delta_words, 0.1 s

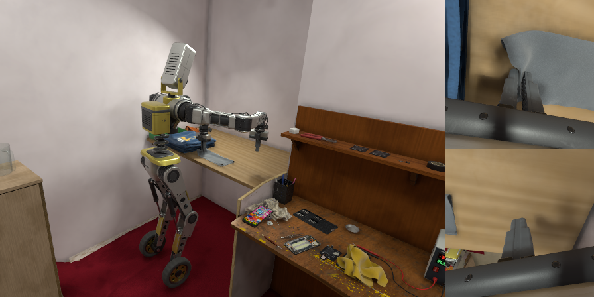R 250 522 1568, 0 100 0, 91 0 -41, 0. L -103 631 1819, 2 100 -3, 72 -4 -70, 8. Base. Camera 1492, 2 32 95, 100 -6 0

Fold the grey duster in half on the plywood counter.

R right 0 L right 9 up 12 near 8 tipleft 1 open 1 B500500500
